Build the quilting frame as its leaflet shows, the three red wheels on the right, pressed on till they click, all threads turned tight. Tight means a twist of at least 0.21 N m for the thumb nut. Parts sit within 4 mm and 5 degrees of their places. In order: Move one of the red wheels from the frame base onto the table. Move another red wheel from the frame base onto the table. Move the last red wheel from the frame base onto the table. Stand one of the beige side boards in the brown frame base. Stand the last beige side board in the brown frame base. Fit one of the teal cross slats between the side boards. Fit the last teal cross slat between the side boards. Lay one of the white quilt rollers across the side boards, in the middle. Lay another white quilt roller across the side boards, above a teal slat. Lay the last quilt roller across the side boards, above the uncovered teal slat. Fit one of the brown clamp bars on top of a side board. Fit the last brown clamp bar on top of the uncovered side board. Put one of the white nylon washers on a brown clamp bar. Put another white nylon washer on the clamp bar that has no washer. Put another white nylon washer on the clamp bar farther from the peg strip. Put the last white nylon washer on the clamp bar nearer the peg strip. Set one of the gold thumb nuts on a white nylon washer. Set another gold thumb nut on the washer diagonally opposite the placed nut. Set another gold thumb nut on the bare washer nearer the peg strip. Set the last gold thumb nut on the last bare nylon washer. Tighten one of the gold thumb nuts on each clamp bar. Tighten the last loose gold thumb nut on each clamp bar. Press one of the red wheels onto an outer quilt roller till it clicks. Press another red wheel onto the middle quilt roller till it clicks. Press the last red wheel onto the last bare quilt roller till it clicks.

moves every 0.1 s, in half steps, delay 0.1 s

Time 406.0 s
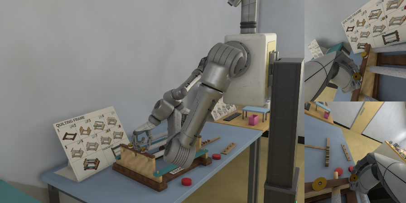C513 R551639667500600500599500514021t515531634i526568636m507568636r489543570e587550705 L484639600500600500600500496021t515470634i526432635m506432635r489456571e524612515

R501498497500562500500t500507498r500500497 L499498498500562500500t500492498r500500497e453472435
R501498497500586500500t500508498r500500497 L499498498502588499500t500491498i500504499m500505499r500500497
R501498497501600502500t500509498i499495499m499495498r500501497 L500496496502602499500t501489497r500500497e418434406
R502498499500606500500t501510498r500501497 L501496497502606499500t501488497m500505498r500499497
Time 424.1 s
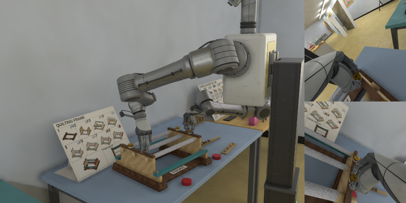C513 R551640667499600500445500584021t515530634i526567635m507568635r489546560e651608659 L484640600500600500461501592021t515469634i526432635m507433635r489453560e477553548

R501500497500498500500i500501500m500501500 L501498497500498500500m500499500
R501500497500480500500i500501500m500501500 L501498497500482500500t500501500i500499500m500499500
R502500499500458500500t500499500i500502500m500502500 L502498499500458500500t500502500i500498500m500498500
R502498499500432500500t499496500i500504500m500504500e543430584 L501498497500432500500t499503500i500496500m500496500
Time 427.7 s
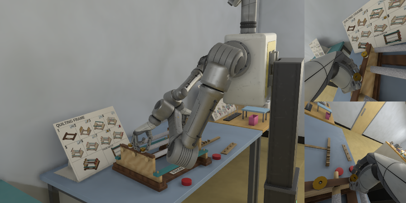C513 R551640667500600500599500516023t515531635i526571635m507570635r489543572e586548705 L484640600500600499600500498024t515471634i525431636m507430636r489457571e527613516

Ri500495500m501500500 Li500504500m500506500
R501498497500502500500t501505499i500499500m500499499 L501500497502502499500t500495499i500502499m500502499
R501498497500504500500t501511498i499499499m500497498r500500498 L501500497502504499500t501489498i499503498m500502498r500499498
R501498497500506500500t501511498i499498499m500496498r500500497 L503500497500506500500t501485497i499505498m500504497r500500497
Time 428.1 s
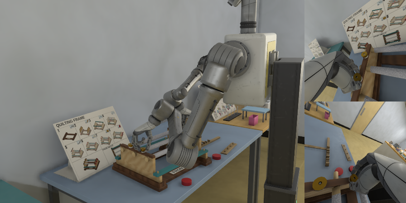C513 R551640667500600500599500514022t515531634i526569636m507569635r489543572e586548705 L484640600500600500600500497022t515471634i526433636m507433636r489457571e526613516

R501498497500522500500t501509498i499497499r500500497 L501498497500522500500t501487497r500500497e477490477
R501498497500544500500t501509498i499496499m500496499r500500497 L501498497500544500500t501488497i499506498m500506498r500500497
R503498497500570500500t501509498r500500497e526496511 L501498497500570500500t501488497r500500497
R503498497500592500500t501509498m499495499r500500497 L499498498502592499500t501489497r500500497
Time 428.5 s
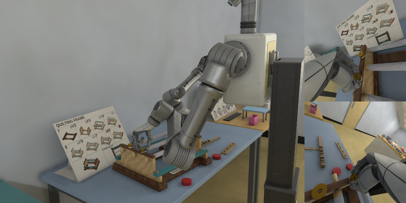C513 R551640667500600500600500492021t516533634i525569636m507569635r489543567e587548706 L484640600500600499597500475020t515469634i526433635m507432635r489456567e523611510

R501498497500602500500t501511497i500495498m499495498r500501497 L501498497502604499500t501488497r500499497e413432406
R502498499500606500500t501512497r500501497 L501498497502608499500t501488497r500499497
R502498499500606500500t501513496r500501497 L501498497504608498500
R502498499499606503500t501512497i499495499r500501497e581484518 L501498497503606497500t501488497r500499497
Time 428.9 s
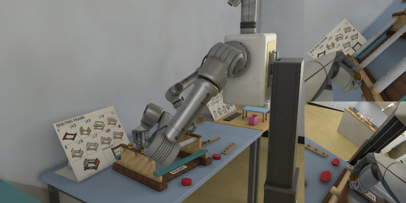C513 R551640667501600501568500427020t516533634i526569635m506568635r489544564e599547709 L484640600499600498554499416020t515469634i526433635m507433635r489456563e507599493

R504498498499606503500t501512497 L501498497503606497500
R504498498499606503500t501512497r500501498 L501498497501606497500
R504498500499606503500t501512497r500502499 L500498496501606497500t501488497r500499499
R503498501501602502500t501512497 L498498496501602497500t501488497
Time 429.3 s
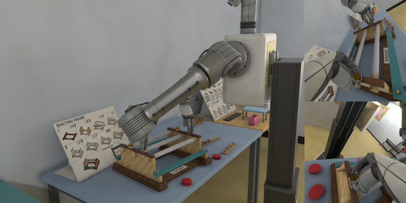C513 R551640667501600501499501400020t516533634i526569635m506568635r489546561e616544713 L484640600498600499481499402020t515469634i525433635m507432635r489455561e486574490

R503500501501598502500t501511497 L498496496500596496500t501488497e449426582
R501500497499592503500t501511497i498493498e580510490 L499496498500592496500t501488497
R502498495500588504500t501510497e596548475 L502496499500592496500t501488497
R502498495502588504500t501510497 L503496501499590498500t501488497
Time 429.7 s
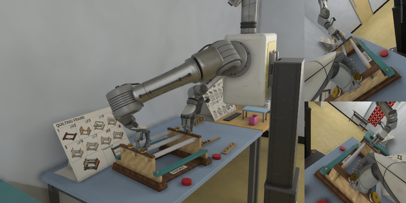C513 R551640667502600500435501424019t516534634i526570635m506568635r489547560e633542712 L484640600499600501423500436020t515469634i526433635m507432635r489454560e474558503

R502498495502588504500t501511497 L503496501499590498500t501488497
R500500496502594504500t501512497i499494498 L503496501498596501500t501488497
R500500496503602503500t501512497 L502498499498602501500t501488497
R501498497503608503500t501512497 L502498499498606501500t501488497e510488608
